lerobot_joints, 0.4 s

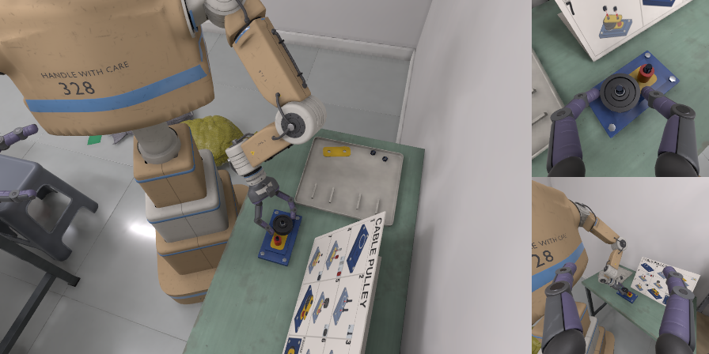R joints 37 47 -12 121 -61 39 159, 301 -117 522, -13 99 -7, 99 13 0, 126, tips 0 -74 146, 0 74 147. L joints 54 26 -131 102 -51 -86 -74, 297 313 44, 63 29 -72, 42 -91 0, 62, tips 0 39 146, 0 -39 146. Torso joints 624. Base. Camera 735 254 993, -54 4 -84, 20 98 -8
{"right_j1.pos": 36.7, "right_j2.pos": 47.3, "right_j3.pos": -11.9, "right_j4.pos": 121.3, "right_j5.pos": -60.5, "right_j6.pos": 39.5, "right_j7.pos": 159.1, "right_grip.pos": 100, "right_thumb_x.pos": 0.0, "right_thumb_y.pos": -74.4, "right_thumb_z.pos": 146.1, "right_index_x.pos": 0.0, "right_index_y.pos": 73.6, "right_index_z.pos": 146.7, "left_j1.pos": 53.7, "left_j2.pos": 25.9, "left_j3.pos": -130.7, "left_j4.pos": 101.5, "left_j5.pos": -51.0, "left_j6.pos": -86.1, "left_j7.pos": -74.2, "left_grip.pos": 49, "left_thumb_x.pos": 0.0, "left_thumb_y.pos": 39.4, "left_thumb_z.pos": 145.9, "left_index_x.pos": 0.0, "left_index_y.pos": -38.9, "left_index_z.pos": 146.4, "t1.pos": 624.4, "forward.pos": 0.0, "left.pos": 0.0, "turn_left.pos": 0.0}

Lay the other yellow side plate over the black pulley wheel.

{"right_j1.pos": 36.7, "right_j2.pos": 47.3, "right_j3.pos": -11.9, "right_j4.pos": 121.3, "right_j5.pos": -60.5, "right_j6.pos": 39.5, "right_j7.pos": 159.1, "right_grip.pos": 100, "right_thumb_x.pos": 0.0, "right_thumb_y.pos": -74.4, "right_thumb_z.pos": 146.1, "right_index_x.pos": 0.0, "right_index_y.pos": 73.6, "right_index_z.pos": 146.8, "left_j1.pos": 53.5, "left_j2.pos": 27.0, "left_j3.pos": -129.4, "left_j4.pos": 102.6, "left_j5.pos": -51.7, "left_j6.pos": -86.8, "left_j7.pos": -74.8, "left_grip.pos": 56, "left_thumb_x.pos": 0.0, "left_thumb_y.pos": 44.1, "left_thumb_z.pos": 145.8, "left_index_x.pos": 0.0, "left_index_y.pos": -43.8, "left_index_z.pos": 146.4, "t1.pos": 624.4, "forward.pos": 0.3, "left.pos": 0.1, "turn_left.pos": 0.0}
